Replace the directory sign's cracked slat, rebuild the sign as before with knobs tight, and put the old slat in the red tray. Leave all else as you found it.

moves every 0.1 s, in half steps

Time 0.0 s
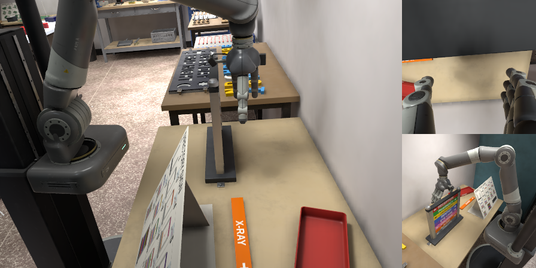C528 R524595475500600500517500599153t500408676i530590678m500590678r470590678e433496453

hold
R500498500
R500490500e500490500
R500480500e500480500
R500472500e500470500
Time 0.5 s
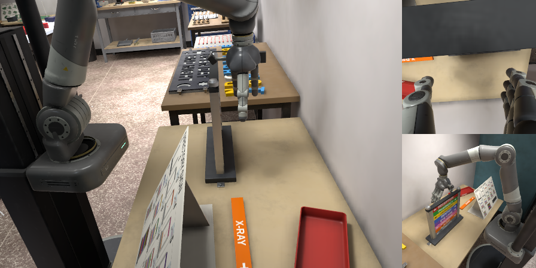C528 R524593475500600500517500599153t500408676i530590678m500590678r470590678e433494453

R500466500e500464500
R500458500e498460500
R498448500e496458500
R498450500e498458500
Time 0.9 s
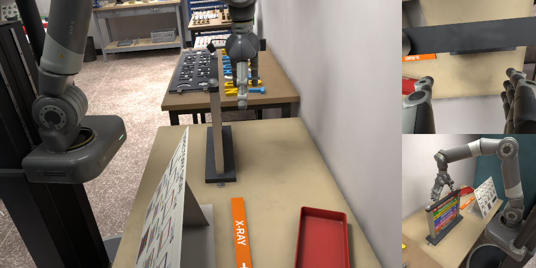C528 R524583475500600500517500599153t500408676i530590678m500590678r470590678e432486453

R500458500e500460500
R502462500e502462500
R500460500e500462500
R500462498e500462500
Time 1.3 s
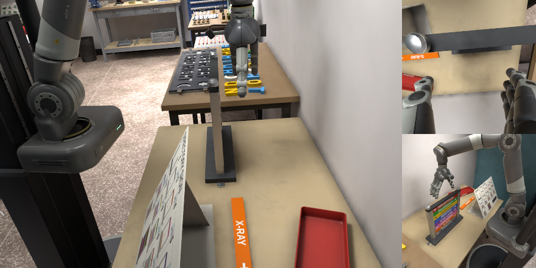C528 R524574475500600500517500599153t500408676i530590678m500590678r470590678e432477453

R500464498e502462500
R500462500e500460500
R500460500e500460500
R500458500e500460500
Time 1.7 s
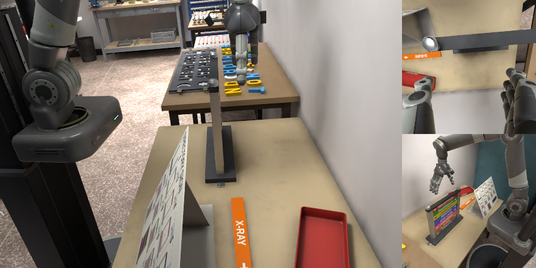C528 R524566475500600500517500599153t500408676i530590678m500590678r470590678e432468453

R500460500e500460500
R500462500e500460500
R500462500e500460500
R500458500e500460500
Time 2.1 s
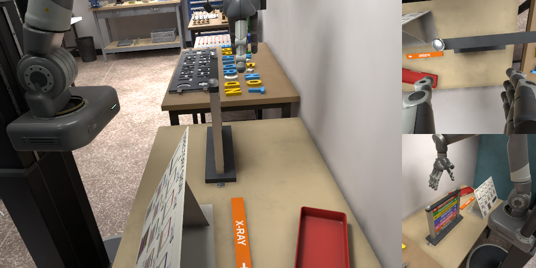C528 R524558475500600500517500599153t500408676i530590678m500590678r470590678e432459453

R500460500e500460500
R500462500e500460500
R500462500e500460500
R500460500e500460500
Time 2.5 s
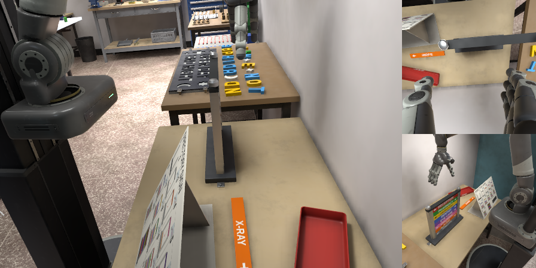C528 R524548475500600500517500599153t500408676i530590678m500590678r470590678e432450453

R498458500e500460500
R500460500e500460500
R500460500e500460500
R500462500e500460500
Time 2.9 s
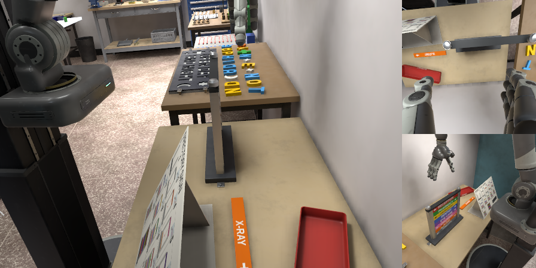C528 R524539475500600500517500599153t500408676i530590678m500590678r470590678e432442453

R500464500e500460500
R500470500e504460500
R500480498e502470500
R500490498e500486500
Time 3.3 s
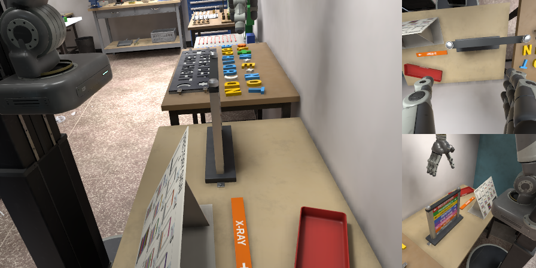C528 R524532475500600500517500599153t500408676i530590678m500590678r470590678e433433453

hold
hold
hold
hold
hold
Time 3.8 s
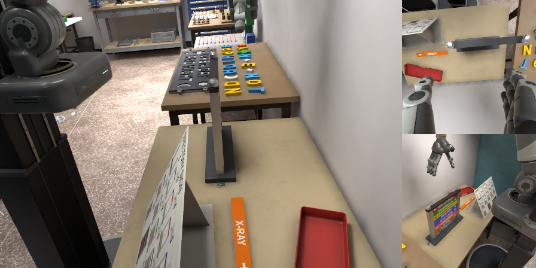C528 R524532475500600500517500599153t500408676i530590678m500590678r470590678e433433453

R494504496500528500500t500508500i500492500m500492500r500492500
R489508493500556500500t500512500i500488500m500488500r500488500
R487510493500564500500i500489500m500489500r500489500
R487510491500566500500t500509499i500490499m500490499r500490499
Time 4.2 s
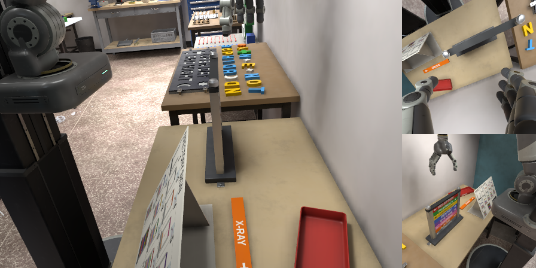C528 R522534473500600500554500584136t500419676i530578679m500578679r470578679e431433453

R487510493500566500500t500507499i500489499m500489499r500489499
R487510491500564500500t500507500i500489500m500489500r500489500
R487510491500564500500t500507500i500488500m500488500r500488500
R487510493500564500500t500507500i500487500m500487500r500487500
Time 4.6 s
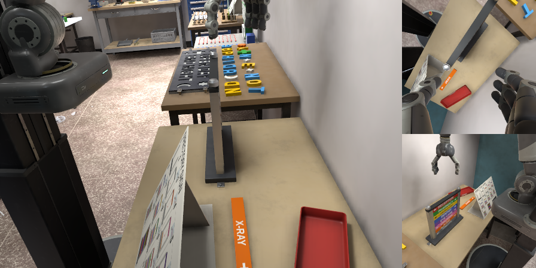C528 R519536472500600500588500547115t500427676i530564678m500564678r470564678e429432454

R487510491500564500500t500508500i500488500m500488500r500488500
R489510493500564500500t500508499i500488500m500488500r500488500
R487510493500564500500t500509499i500488500m500488500r500488500
R487510491500564500500t500510500i500488500m500488500r500488500
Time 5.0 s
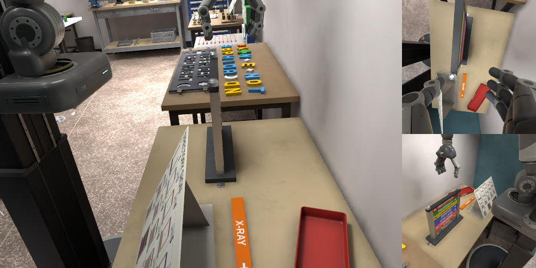C528 R517539470500600500600500499091t500436676i530550678m500550678r470550678e427431455

R489510491500564500500t500511500i500488500m500488500r500488500
R487510493500564500500t500511500i500488500m500488500r500488500
R487510493500566500500t500511500i500488500m500488500r500488500
R487510493500564500500t500511500i500495500m500495500r500495500
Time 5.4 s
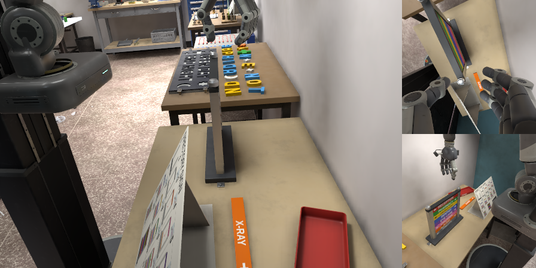C528 R514541468500600500590500456069t500446676i530538678m500538678r470538678e426431456

R487512491500564500500t500512500i500495500m500495500r500495500
R487510491500566500500t500512500i500496500m500496500r500496500
R487510491500564500500t500512500
R489510493500564500500t500501500i500499500m500499500r500499500
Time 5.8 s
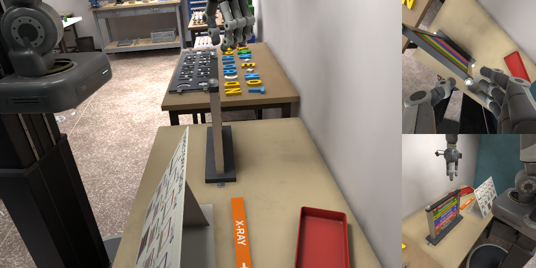C528 R511544466500600500553500415049t500460676i530532678m500532678r470532678e424430456

R489510491500566500500t500508498i500495499m500495499r500495499
R487510493500564500500t500504500i500499500m500499500r500499500
R487510491500564500500t500505500
R487510491500564500500t500501500
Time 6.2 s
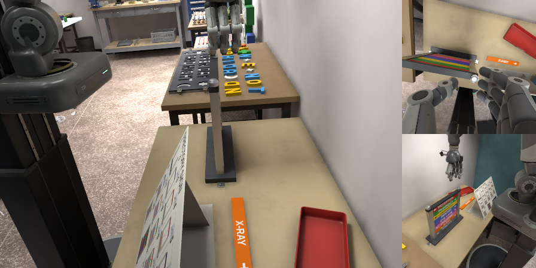C528 R509546464500600501505501400043t500464676i530530678m500530678r470530678e423430456

R487510491498564500500t500512497i500494499m500494499r500494499
R487510493498566500500t500502500i500501500m500501500r500501500
R487512493500566500500
R489510493500564500500
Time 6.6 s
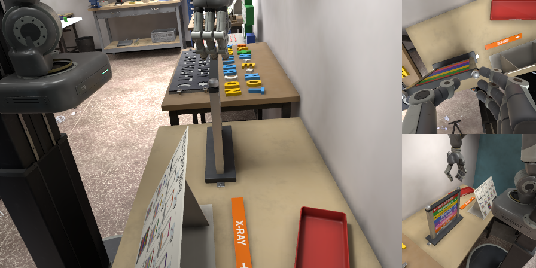C528 R506549463500600500456500410039t500468675i530530678m500530678r470530678e421429457

R489510491500564500500
R487510493500564500500
R487510493500566500500
R489512493500566500500
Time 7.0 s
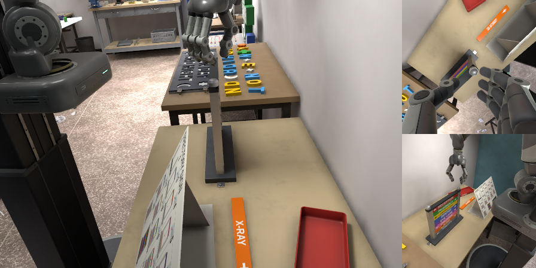C528 R504551461500600500418500443041t500467676i530531678m500531678r470531678e420429457

R492514495500564500500
R494516494498560500500
R492524495498538500500
R492532495500514500500
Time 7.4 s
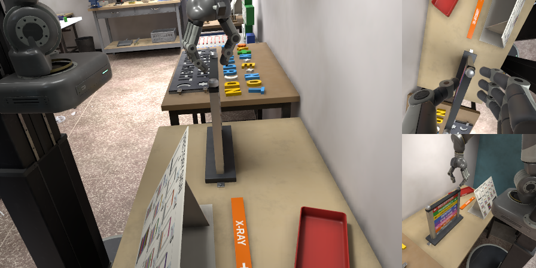C528 R502556460500600500403500476041t500467676i530531678m500531678r470531678e421429458

R496522496
R498508498
hold
hold
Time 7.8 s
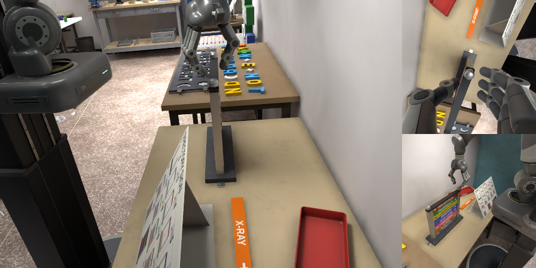C528 R501558459500600500403500476041t500467676i530531678m500531678r470531678e422430458

R500518498
R500536498500502500500t500505499i500497500m500497500r500497500
R500542498t500502500i500498500m500498500r500498500
R500536496t500508498i500496499m500496499r500496499
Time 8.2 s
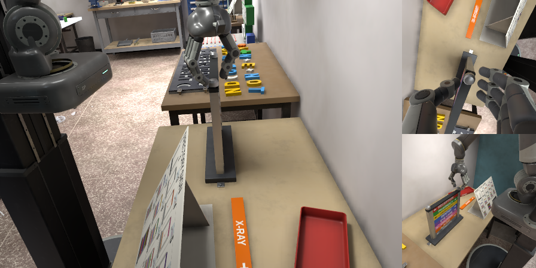C528 R501565459500600500403500477037t500469675i530529678m500529678r470529678e426431459

R500522496t500502500i500497500m500497500r500497500
Rt500503500i500496500m500496500r500496500
Rt500502502i500496501m500496501r500496501
Rt500503501i500496500m500496500r500496500
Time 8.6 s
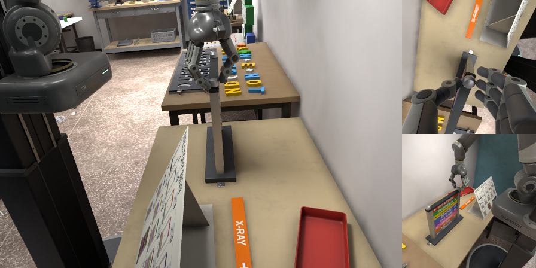C528 R501567459500600500403500477030t500472676i530525678m500525678r470525678e428432460

Rt500503500i500496500m500496500r500496500
Rt500507498i500496499m500496499r500496499
Rt500518493i500491497m500490497r500491497
R500500500500494500500t500527488i500486495m500485495r500486495
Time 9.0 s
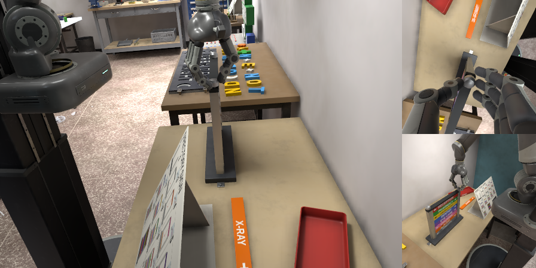C528 R502567459500600500403500476023t500478675i530519676m500524678r470519676e428432460

R498500500500458500500t500524490i500489496r500489496
R496500500500418500500t500518493i500494499m500483495r500494499
R494502498500398500500t500512496i500500501m500486496r500500501
R496502496500394500500t500507498i500503502m500487497r500503502
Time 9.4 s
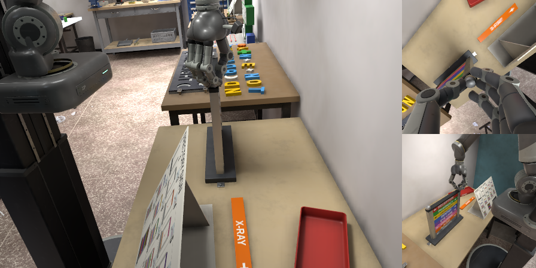C528 R502566459501600500434501424021t500481674i530511674m500525679r470511674e428431458

R496502496500396500500t500502500i500506502m500490497r500506502
R498502496500398500500t500500501i500507502m500492498r500507502
R500502496500400500500t500499501i500506502m500493498r500506502
R500502498498402500500t500499501i500504502m500494499r500504502
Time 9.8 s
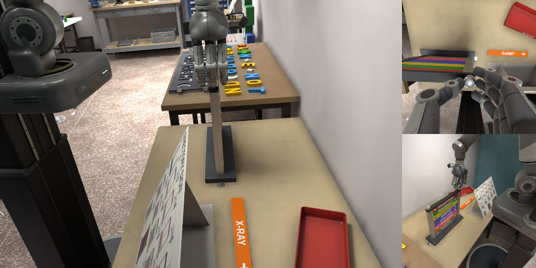C528 R501566459500600501505501400023t500478675i530518677m500524679r470518677e428431455

R500504498498400500500t500498500i500503501r500503501
R500504500500400500500m500496499
R500504500500400500500t500499500i500502500r500502500
R500502500500400500500
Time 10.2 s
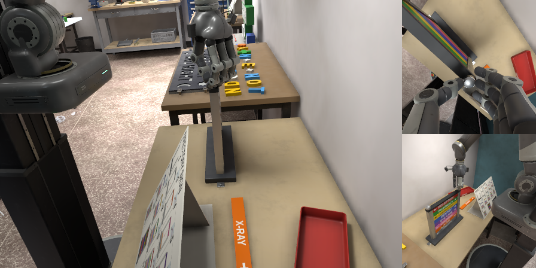C528 R501566459500600500573500431024t500476675i530520678m500524679r470520678e428431452

R500502500500400500500t500503500i500499500m500494499r500499500
R500502500500400500500t500505499m500493498
R500502502500400500500t500506499i500497500r500497500
R500502502500398500500t500506498i500498499m500492497r500498499
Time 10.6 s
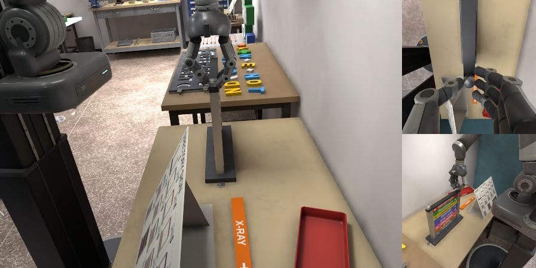C528 R501566459500600500600500501023t500477675i530519678m500523679r470519678e428431450

R502502500498396500500m500493498
R502502500500396500500t500504499m500494498
R500502502500396500500t500502500i500501501m500495499r500501501
R500502502500396500500
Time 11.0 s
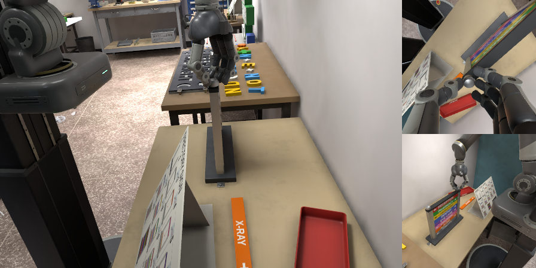C528 R501566458500600500570500571024t500476676i530518677m500523678r470518677e428431447

R500504502500394500500
R500504502500394500500t500502500i500501500r500501500
R500502500500396500500t500502500m500496499
R500504500500396500500t500501500i500501500m500497499r500501500
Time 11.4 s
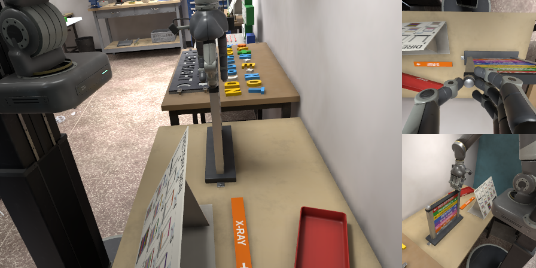C528 R501566459500600500498500600024t500476676i530519678m500523679r470519678e429432444

R500504502500396500500i500501500r500501500
R500502502500394500500i500501500r500501500
R500502500500394502500m500497499
R500504500500406502500t500501500m500498500
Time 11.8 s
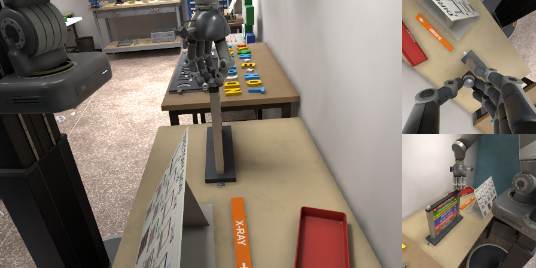C528 R501566459500600500427500569025t500476676i530520678m500523678r470520678e429432441

R500504500500438500500t500501500m500499500
R498502500500470500500t500499500m500501500
R498502502500488500500t500497500i500502500m500502500r500502500
Rt500496500i500504500m500504500r500504500
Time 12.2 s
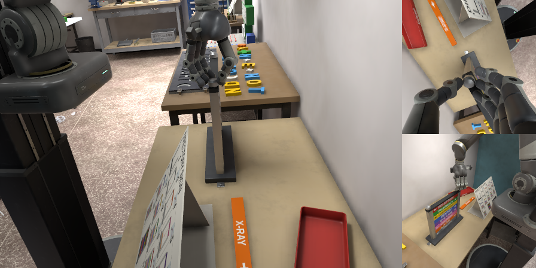C528 R501566459500600500414501551028t500474676i530521678m500525679r470521678e429432440

R500502500t500494500i500507500m500505500r500507500
Rt500493499i500507500r500507500
Rt500496499i500506500m500503499r500506500
Rm500501499
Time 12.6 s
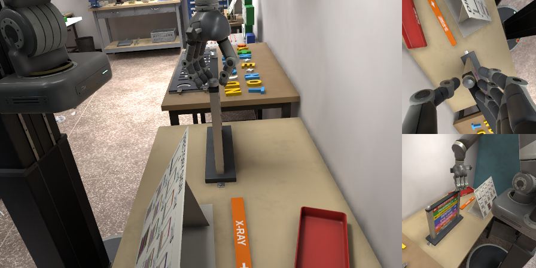C528 R501567459500600500414500551038t500468675i530528678m500529678r470528678e429432439

R500500500500512500500
R500498500500552500500
R500498500500588500500
R500498500500602500500
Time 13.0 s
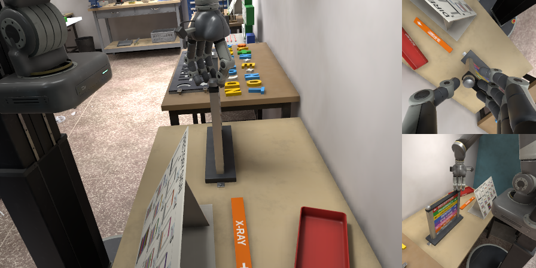C528 R501566459500600500447500585039t500468675i530529678m500529678r470529678e429432441

R500496500500604500500
R500496500500604500500
R500498500500602500500
R500500500500600500500
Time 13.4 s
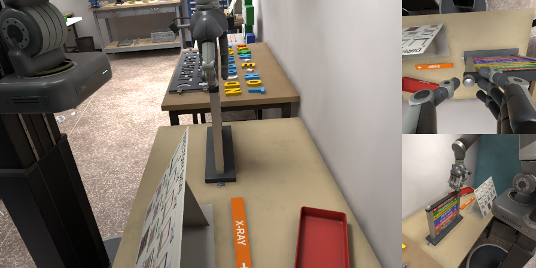C528 R502566459500600500523500597039t500468675i530529678m500529678r470529678e428432445

R500500500500600500500
R498500500500598500500
R498500500500598500500
R500500500500598500500
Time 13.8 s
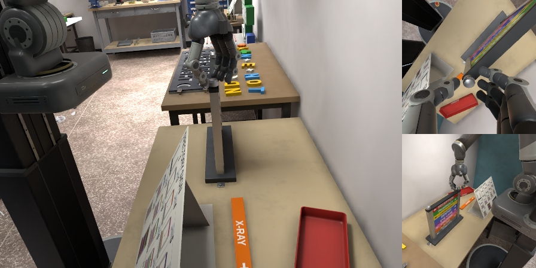C528 R501566459500600500584500554039t500468675i530529678m500529678r470529678e428431447

R500500500500598500500
R500500500500598500500
R500500500500598500500
R500500500500598500500
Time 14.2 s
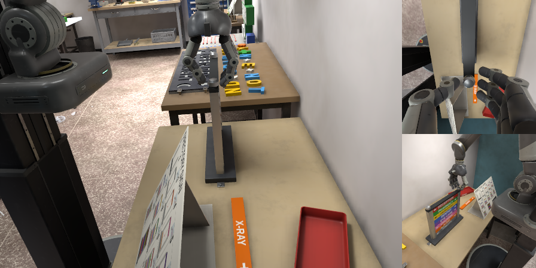C528 R501566459499600500600501491039t500468675i530529678m500529678r470529678e428431450

R500500500500600500500
R500500500500598500500
R500500500500598498500
R500500500500598498500
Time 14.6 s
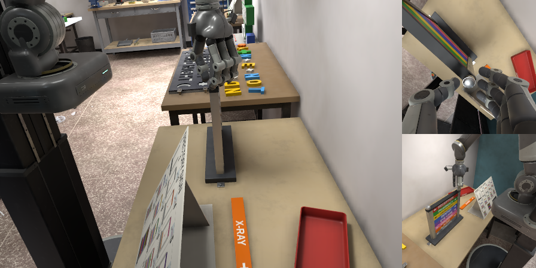C528 R501566459500600500558500419039t500468675i530529678m500529678r470529678e428431452

R498500500500598500500
R500500500500600500500
R500500500500598500500
R500502500500598500500
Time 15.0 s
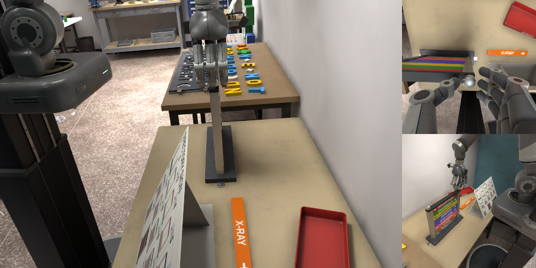C528 R501566459500600500486500401039t500468675i530529678m500529678r470529678e427431455

R500502500500598500500t500504500i500496500m500495500r500496500
R500502500500598500500
R500502500500598500500
R500504500500598500500t500504500i500496500m500496500r500496500
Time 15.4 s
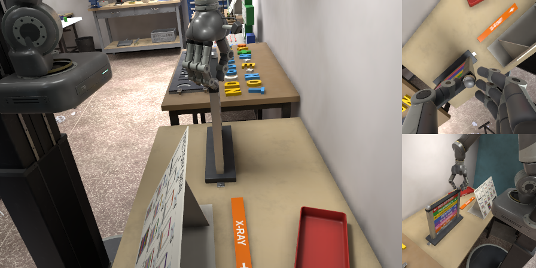C528 R501567459500600500421500438031t500471675i530526678m500525678r470526678e427431458

R500504500500594500500i500496500r500496500
R500502500500560500500t500503500m500501500
R500500500500522500500t500501500i500501500m500499500r500501500
Rt500512496i500495498m500493498r500495498
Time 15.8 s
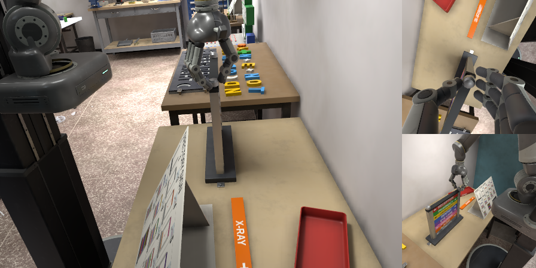C528 R501567459500600500404500471028t500474675i530523678m500525678r470523678e428432460

Rt500523490i500489496m500486495r500489496
R500500500500494500500t500529487i500485495m500483494r500485495
R498500498500460500500t500524489i500490497r500490497
R496500498498418500500t500520492m500480494
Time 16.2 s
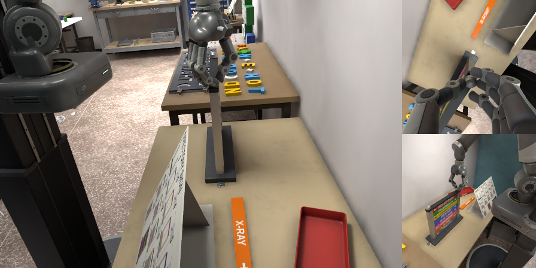C528 R502567459501600500413501451021t500482672i530510673m500526678r470510673e428432459

R494502496498400500500t500512496i500501501m500483495r500501501
R496502496500396502500t500507498i500504502m500485496r500504502
R496502494500396502500t500502500i500507503m500488497r500507503
R498502494500398500500t500499501i500507503m500490498r500507503
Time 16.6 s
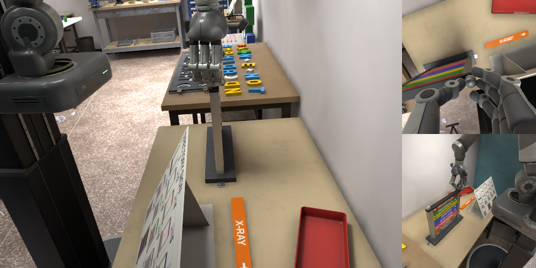C528 R501567459500600501472501404023t500480674i530514675m500525679r470514675e428431456

R500502496500398500500t500498501i500507502m500492498r500507502
R502502498498398500500t500498501m500493498
R502504498498400500500t500497501i500504501m500494498r500504501
R500504500500400500500t500499501i500502501m500493498r500502501
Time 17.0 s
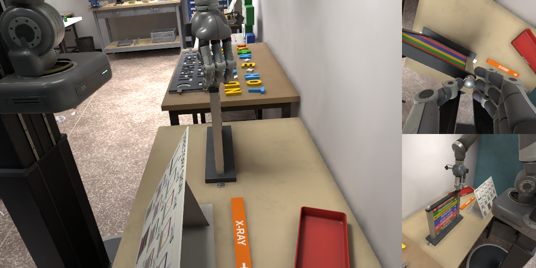C528 R501567459500600500546500411025t500476675i530520677m500524679r470520677e428431454

R500502500500398500500t500504499i500499500m500492497r500499500
R500502500500396500500t500510497i500496499m500490497r500496499
R500502502500396500500t500511496
R500500502500396500500t500510497
